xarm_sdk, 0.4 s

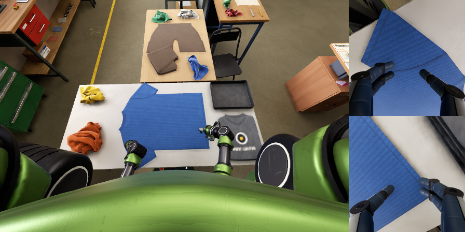R 351 -236 65, 9 1 -100, -58 -82 -6, 52, tips 0 -35 146, 12 34 146, -12 34 146. L 263 254 75, 8 0 -100, 49 87 4, 52, tips 0 35 145, 12 -34 147, -12 -34 147. Base. Head -1 66. Camera 90 -1 1016, 40 -1 -92, -2 -100 0
right.set_servo_cartesian([351.1, -236.5, 65.2, -176.7, -3.7, -35.5])
right.set_gripper_position(352)
right.move_thumb(0.0, -35.2, 145.5)
right.move_index(11.5, 34.1, 146.2)
right.move_middle(-11.5, 34.1, 146.2)
left.set_servo_cartesian([263.1, 253.6, 74.6, 177.4, 4.1, 150.2])
left.set_gripper_position(350)
left.move_thumb(0.0, 35.3, 145.0)
left.move_index(11.5, -33.7, 146.5)
left.move_middle(-11.5, -33.7, 146.5)
base.move(0.0, 0.0, 0.0)
head.move(-1.3, 66.2)

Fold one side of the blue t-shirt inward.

right.set_servo_cartesian([321.3, -237.3, 55.8, -178.1, -0.9, -53.4])
right.set_gripper_position(355)
right.move_thumb(0.0, -35.1, 145.4)
right.move_index(11.5, 34.5, 146.2)
right.move_middle(-11.5, 34.5, 146.2)
left.set_servo_cartesian([214.6, 253.5, 59.8, 178.4, 1.4, 132.9])
left.set_gripper_position(352)
left.move_thumb(0.0, 35.5, 145.0)
left.move_index(11.5, -34.1, 146.6)
left.move_middle(-11.5, -34.1, 146.6)
base.move(0.0, -0.1, 0.0)
